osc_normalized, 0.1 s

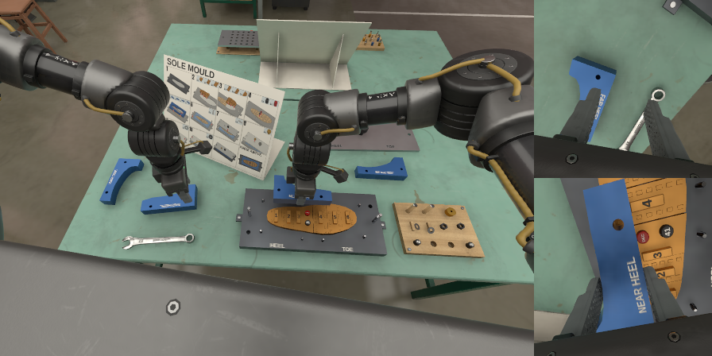R 453 -34 904, 1 -1 -100, -100 -10 0, 44. L 392 273 948, 0 0 -100, -92 -40 0, 48. Base. Head 9 59. Camera 119 11 1516, 52 8 -85, 15 -99 0

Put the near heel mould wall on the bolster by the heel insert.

[-0.101, 0.062, 0.010, 0.000, 0.000, 0.000, 0.37, 0.000, 0.000, 0.000, 0.000, 0.000, 0.000, 0.12, 0.000, 0.000, 0.000, 0.000, 0.000]
